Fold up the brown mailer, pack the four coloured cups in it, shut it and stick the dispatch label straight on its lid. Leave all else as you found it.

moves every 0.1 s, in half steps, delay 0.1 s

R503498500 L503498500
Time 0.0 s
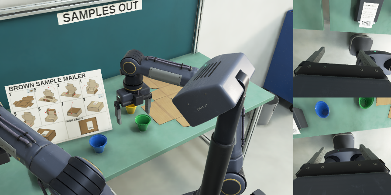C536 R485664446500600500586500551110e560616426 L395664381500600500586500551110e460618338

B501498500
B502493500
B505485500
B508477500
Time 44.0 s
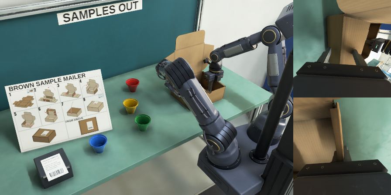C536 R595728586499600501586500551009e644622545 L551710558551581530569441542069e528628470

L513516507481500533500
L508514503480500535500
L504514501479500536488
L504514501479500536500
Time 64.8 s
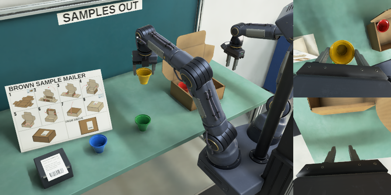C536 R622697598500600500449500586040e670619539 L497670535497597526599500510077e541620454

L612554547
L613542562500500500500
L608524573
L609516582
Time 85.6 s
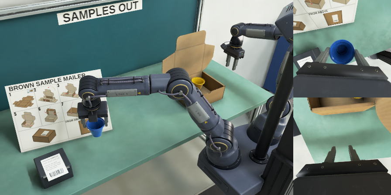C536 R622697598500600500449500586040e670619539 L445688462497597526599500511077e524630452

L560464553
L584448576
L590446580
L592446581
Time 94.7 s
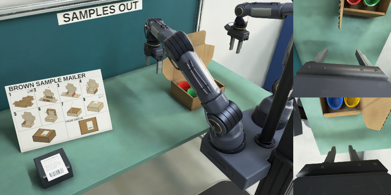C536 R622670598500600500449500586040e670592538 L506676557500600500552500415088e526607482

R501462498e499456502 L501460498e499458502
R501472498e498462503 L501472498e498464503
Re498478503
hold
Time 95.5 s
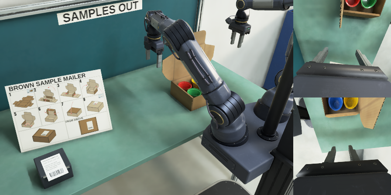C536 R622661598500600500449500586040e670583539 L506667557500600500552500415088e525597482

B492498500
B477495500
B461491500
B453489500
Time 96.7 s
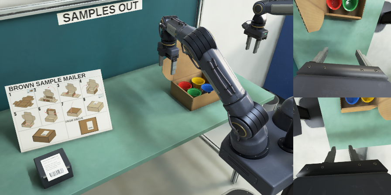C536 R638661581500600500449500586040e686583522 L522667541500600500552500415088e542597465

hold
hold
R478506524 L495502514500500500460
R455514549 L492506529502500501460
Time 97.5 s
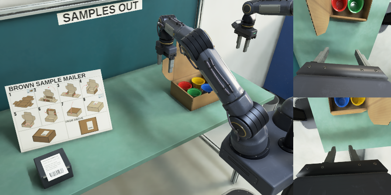C536 R627665594500600500449500586040e674587533 L520669548500600500552501415076e540602472

R422520580 L483504554
R426514578503498502500 L485500548502500501500
R436508567 L487498538
R450502552 L490498527
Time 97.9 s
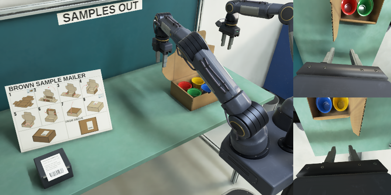C536 R613669609500600500449500586040e657600547 L516670559500600501551501414048e540610484

R473498527 L495498514
hold
hold
R502498497
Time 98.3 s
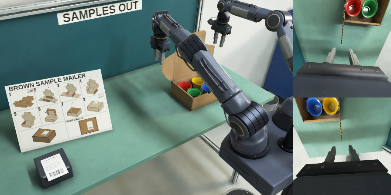C536 R604670618499600501448499585040e650609553 L514670564499600501552501414040e541614489

hold
hold
R488502489497502498500 L517502507497500498500
R474504481495502496500 L533506516495500496500
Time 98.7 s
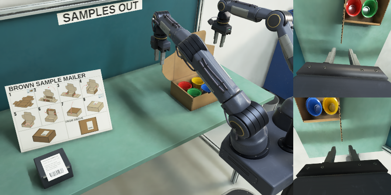C536 R604670618499600501448498586040e650609553 L514670564499600501552501414040e541614489

R463510476 L542512523
R463512473498500499472 L541512522498500499472
R469510475 L534510517
R480506483 L523506512
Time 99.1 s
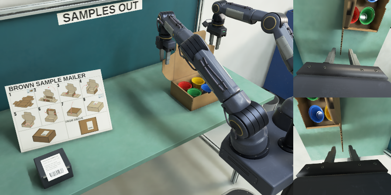C536 R597672614501600499449501586040e645611552 L522672569501600499552498414040e544616494

R490502490 L514502505
hold
R501498498
R501498498500500500488 L502498497500500500488
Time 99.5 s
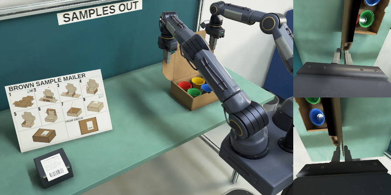C536 R594673612501600499449502586012e643611552 L525673571501600499552498414012e545617496

hold
hold
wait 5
R504500498
R505500496
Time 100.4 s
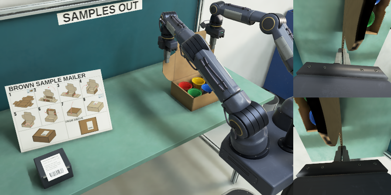C536 R594673612501600499449502586002e643611552 L525673571501600499552498414002e545616495

hold
L502500497500500500500
hold
R502500497500502500500 L504500495500496500500
R505500489500520500500 L508500489500480500500
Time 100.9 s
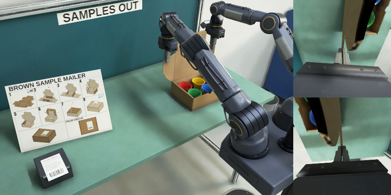C536 R594673612501600499449502586002e644611552 L525673571501600499552499414002e545616495

R510500480500540500500 L515498483500462500500
R510500473500554500500 L521498478500448500500
R510500470500558500500 L524498478500442500500
R505500469500560500500 L527498480498440499500
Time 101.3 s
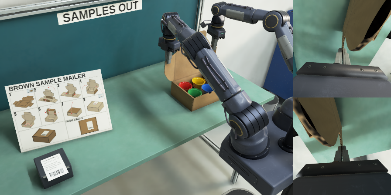C536 R595673610501600499465501594002e645607549 L526673568501600499566499425002e545612492

R502500470498560499500 L529498484498438499500
R500500470500560497500 L528498488497440500500
R496500468501560498500 L530498490499440502500
R494500468501560498500e486486472 L533498492500440500500
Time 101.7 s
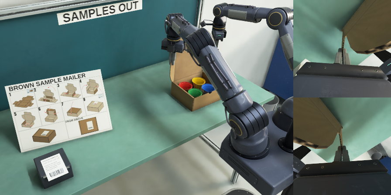C536 R596672603501600499513501599002e646602544 L532673565501600499594499465002e548607488

R491500471500560500500 L534500495500442500500
R490500470502560501500 L534500497502440501500
R487502471503560502500 L534500497503442502500
R485502469503560502500 L534502500504442501500
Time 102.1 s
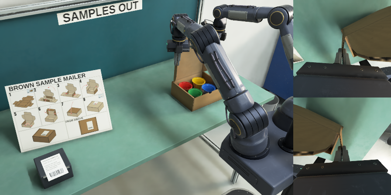C536 R594673598500600499549500587002e644598539 L537673563500600500600500502002e552603487

R484504471505558504500 L534502500506442502500e515486493
R491508469510550510500 L534508495514448505500
R500514463518542516500 L535514486523458509500
R512524457529526521500 L534524470531474515500
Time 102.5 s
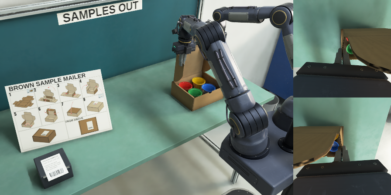C536 R591673592498600504580499560002e644594532 L544673563498600503590501543002e555598484

R521534454537512524500 L529532460539488521500
R526540457541502525500 L526540457541498525500
R525542462540500524500 L524542460541500525500
R521538468533500519500 L521538468533500519500
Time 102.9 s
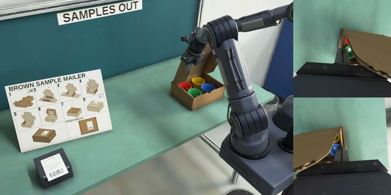C536 R594680583482593531589502546002e653584518 L551680557481593530583499556002e562588470

R515530476524500515500 L515530476527500514500
R509528481521500512500 L509528484522498514500
R510526483519500511500 L509526484521498512500
R509522484516500509500 L509520484517498510500e561496522
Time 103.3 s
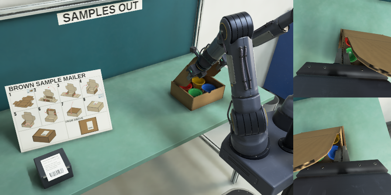C536 R597686578471583548588503547002e649583506 L553686552471583548583497556002e573583467

R507518490514502508500 L508518486514500508500e536502521
R503518492511502508500 L505520489511500505500e501506518
R505518494511502508500 L504520491511500505500
R506516492513500507500 L506518492511498505500
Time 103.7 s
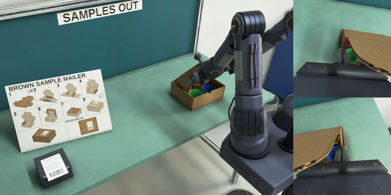C536 R598691576466575557588504548002e639586498 L555691549465574557583497555002e581583471

R506516492511500505500 L506518492511500505500
R506522492516502509500 L506524492516500509500e455526531
R505536489524502515500 L507536490525500513500e440548563
R505530489522500514500 L506532492523500512500e443548558
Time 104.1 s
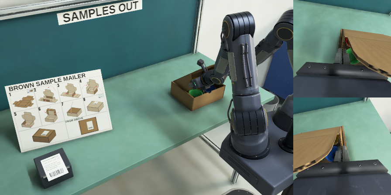C536 R599695574461565565588505548002e628593491 L556695548460565565583497555002e574587476

R505508496507498500500 L502508497506502502500e457520511
R501480506488498489500 L497480500485502494500e480480453
R499462509476498482500 L494462505471504489500
R498458513475496480500 L493460507468504486500
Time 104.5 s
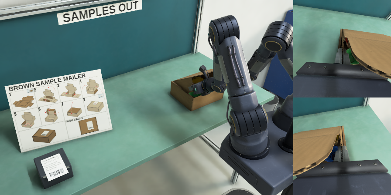C536 R600698573459561568587503549002e622598488 L556698547458561568584497554002e566591479

R499464514479496482500 L493464510475504487500
R498470513483496485500 L493470510480504490500
R500476510488498489500 L494476508486504492500
R500482507491498491514 L496482505489504495514
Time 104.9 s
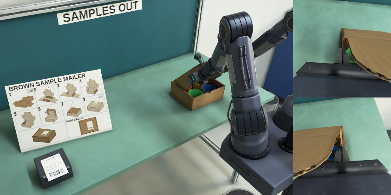C536 R599691576467576556586499552002e642585500 L554691549466576555586501552002e572584468

R500488503495498496500 L499488502
hold
R501498498
hold
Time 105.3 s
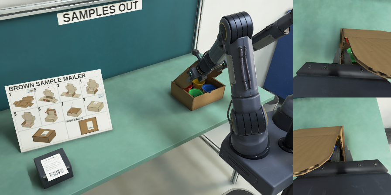C536 R599688577469580551585498553016e649583505 L554688550469580551587502550015e571584467

hold
hold
hold
R512476484 L508472479
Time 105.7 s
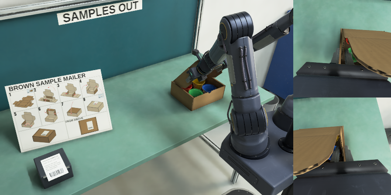C536 R599688577469580552585499553016e648583505 L554688550469580552587501550016e571584466

R526454474500500500484 L508450459500502500534
R550454492500498500500 L475450440502506501500
R566472521500496500500 L440470437506508502500
R550490534500492500500 L445486457509512504500
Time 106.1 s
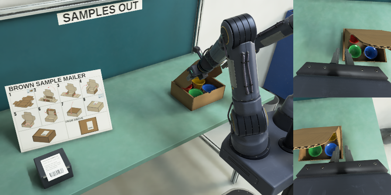C536 R606681575468580551584499554014e658579502 L550680541470579553588501548022e568581454

R524498528500488500500 L476492482511516505500
R509500519500484500500 L495492496512518504500
R505498516500482503500 L497492498512516504500
R505498516500482503500 L496492495512518504500
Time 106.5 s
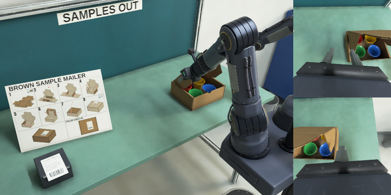C536 R611681581465580549580499560000e669579510 L545678537473574562592501539050e566581445

R505500516500482503500 L498492496512518504500
R502500514500484503500 L499494494509516504500
R500498510502486501500e521508522 L500494497509512504500
R497498508502488501500 L503494500508512503500
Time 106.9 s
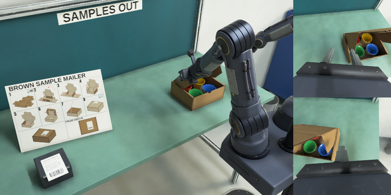C536 R612681585457579543571500571000e678581519 L544677537480568571596501527050e562582440

R495500504499488502500 L501496498508510503500
R496500505499488502500 L503494500508512503500
R498500506499490502500 L503496500508512503500
R496500505502490501500 L503498500506512502500
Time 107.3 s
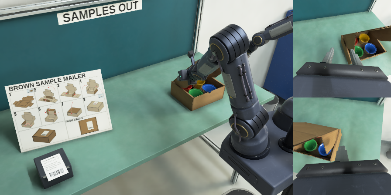C536 R611681586452579539564500577000e682583523 L544676537485563576598501519050e557584437

R496500505502488501500 L502496501508510503500
R495500506500488500500e509510519 L500494500508510503500
R497500508499488502500e509510519 L501494498508510503500
R494500505500486503500e511512523 L501494498510514503500
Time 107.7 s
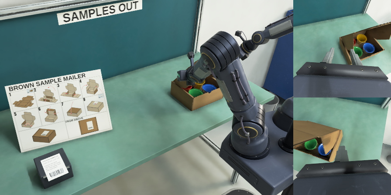C536 R610681588449578536558501582000e685585527 L544676537489560580599502511050e550588432

R492502511500478503500e518518533 L502490501516520505500
R487502518500470503500e520526544 L499488502520526507500
R488502521500468503500 L499486502521530508500
R485502524501462506500 L500484500526536509500
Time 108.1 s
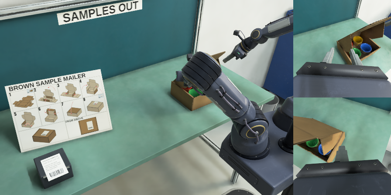C536 R607682591442577526543502590000e688588533 L544674537500550586600506496050e536600423

R480504530501450506500 L500480500533546512500
R476506537500440507500 L500478503538554513500
R475506538500438507500 L500478503539556514500
R477506538501440508500 L503478502539556514500
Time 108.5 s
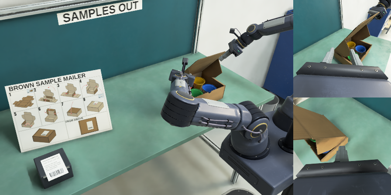C536 R603683598434575503508503600000e692598547 L544670538527530591592518466050e521626411

R476506537503440507500 L504478501541556515500
R469506532501440506500 L503478502538556515500
R458508527501440506500 L503480502538556515500
R441512507501452506500 L505478504539558514500e472524579
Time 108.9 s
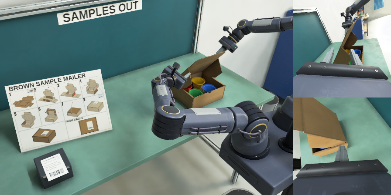C536 R597684605435572474465501593000e686615563 L544666539560511579570540441050e513642414

R420514477500472503500 L508478503538556513500e476516594
R415510458502488501500 L523474509531546512500e486494591
R427508457 L547474524518528506500e498470575
R457504471 L550478526508510503500e504466550
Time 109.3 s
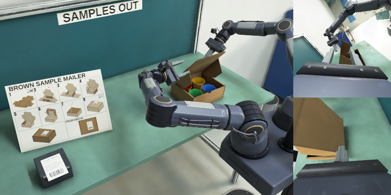C536 R580687601440571463447500585000e672626570 L546662541584500554543561433050e509645431

R481502486 L531488515502502501500
hold
hold
hold
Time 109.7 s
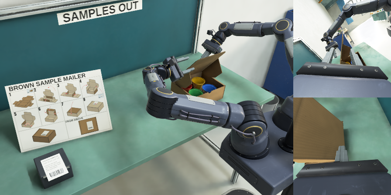C536 R576688599440571463448500585000e668626569 L552660544585500552541562433050e509640437

hold
hold
L503498500
R503498500
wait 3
R509506491 L520498507500500500480e502490514
R515514483 L535498516500502500466e506478526
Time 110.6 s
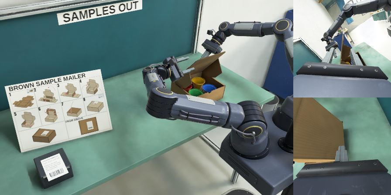C536 R576688599440571463448500585000e668626569 L552660544585500553541562433050e509640437

R517516483 L542496521e508472533
R517514483 L538498520e508474530
R511508488 L529498514e507480525
L520498510e506486519
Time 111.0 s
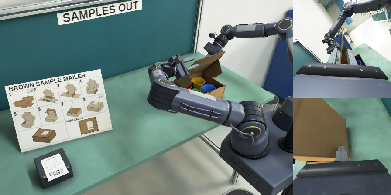C536 R579691595440571463448500585000e672625569 L560659548586500552541562433022e511635443

L511498505e503494510
Le501498506
hold
L501500498500500500484
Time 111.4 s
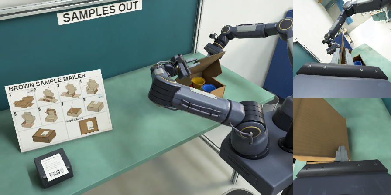C536 R579691595440571463448500585000e672625569 L561659549585500552541562433016e512633445

hold
hold
hold
hold
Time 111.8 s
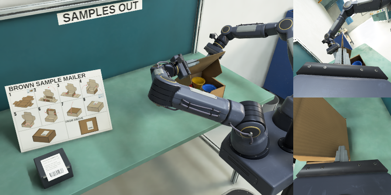C536 R579692595440571463448500585000e672625569 L561660549585500552541561433002e512633445

hold
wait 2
R506504492 L512510484510500507500e500498493
R509510487 L520526470522500514500e501496488
R511512485 L527540460533500519500e501496486
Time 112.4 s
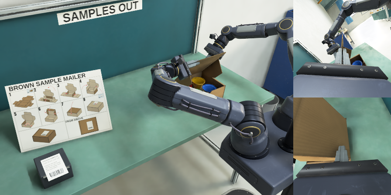C536 R580692594440571463448500585000e673625569 L562661548585500552539566436002e512633444

R509512487 L527548460538500523500e500500490
R507510490 L524550463544500527500e501500496
R506510492 L520550470551500532500e498506499
R504506495 L514546478556500536500e496510502
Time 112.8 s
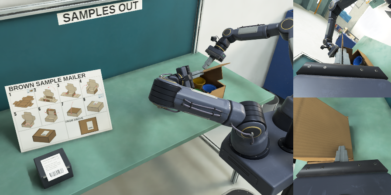C536 R581695592440571463448500585000e674624569 L567671540585499552526587458002e512632441

R504504495 L510544483557500537500e491524499
R502504497 L508542489559500538500e490528503
R502502497 L505538494557498537500e493524507
R502502497 L504538498559498538500e493524513
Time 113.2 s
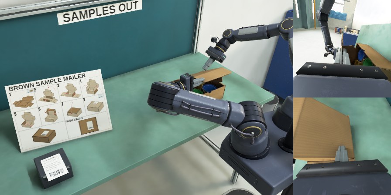C536 R582696592440571464448500585000e675625569 L569680537586500552502600496002e511636441

L502536501560498536500e495518516
L499534504560498536500e496518519
R502500497 L496530509557498537500e496520519
L493528513556498536500e496520522
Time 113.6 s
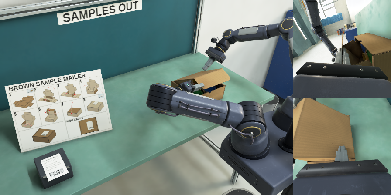C536 R582696592440571464448500585000e675625569 L569688537585499552478590537002e510640444

L492526514556498536500e498516523
R502500497 L491522516554498534500e500514524
L490518517551500532500e499516522
L490516517549500531500e499516522
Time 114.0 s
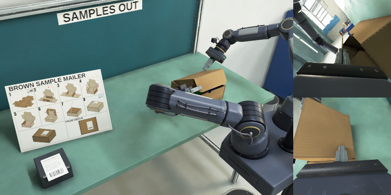C536 R582696591440571464448500585000e675625569 L567693540585500552459561567002e509643449

R502502497 L491516516544498527500e499516522
L493514513540498524500e500510520
R502502497 L496512509532498521500e501508516
R502502497 L498510506524498515500e500510510
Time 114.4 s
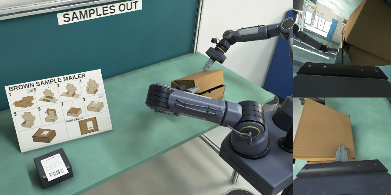C536 R582697591440571463448500585000e675624569 L565696543586500552451530582002e509646453

R502502497 L500512503517500510500e500508510
R504504495 L503514500516500509500e500508510
R504508495 L504518498516498509500e498516506
R502508494 L505520496514498508500e498518503
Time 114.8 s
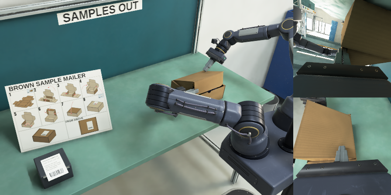C536 R582698591440571464448500585000e676625569 L565700544586500552449517584002e509647455

R502508494 L505520496510498507514e497518500
R504504495 L504512495506500505510
hold
L504500498
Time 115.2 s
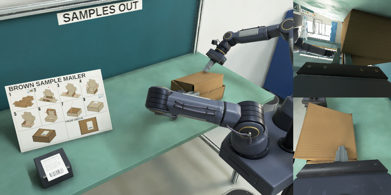C536 R583699591440571464448500585000e676625569 L565703543586500552449510585016e509650455

L505498496
hold
L502498494
L493498490
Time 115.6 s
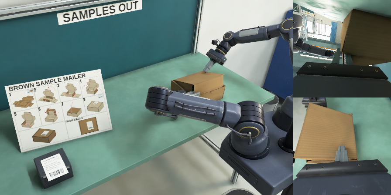C536 R583699590440571463448500585000e676625569 L565703543585500552448510585013e509650455

L482498484
L471500479
L465500477
R501504498 L468498479
